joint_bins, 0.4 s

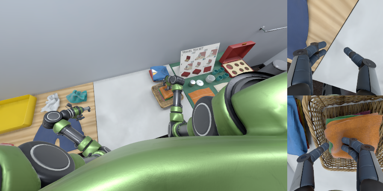R joints 23 -3 103 25 -61 144, 508 -351 870, 10 1 -99, -98 -15 -10, 31, tips 0 -24 145, 12 25 147, -12 23 147. L joints 39 -8 119 49 -105 92, 409 360 943, 20 0 -98, 47 -88 10, 45, tips 0 31 146, 12 -30 147, -12 -30 147. Torso joints 697. Base. Camera 92 -17 1682, 42 -12 -90, -27 -96 0

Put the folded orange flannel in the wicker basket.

126 132 132 123 118 135 61 128 128 128 128 126 128 128 128 128 128 128 128 128 128 128 91 128 128 128 128 128 128 128 128 128 128 128 128 128
